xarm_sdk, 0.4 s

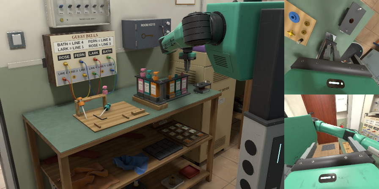R 381 -103 518, -27 96 -7, 96 27 4, 110. L 703 -96 181, -1 -1 -100, -82 -58 1, 9. Base. Camera -809 821 594, 88 -33 -32, -36 -93 -2
right.set_servo_cartesian([381.3, -103.4, 518.4, 148.7, -85.3, 137.1])
right.set_gripper_position(850)
left.set_servo_cartesian([702.6, -96.3, 180.6, 179.2, 0.1, -54.8])
left.set_gripper_position(69)
base.move(0.0, 0.0, 0.0)

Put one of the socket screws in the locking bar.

right.set_servo_cartesian([381.4, -103.8, 518.4, 148.5, -85.3, 137.3])
left.set_servo_cartesian([702.5, -95.5, 175.5, 179.3, 0.0, -54.9])
left.set_gripper_position(1)
base.move(0.1, 0.1, 0.0)
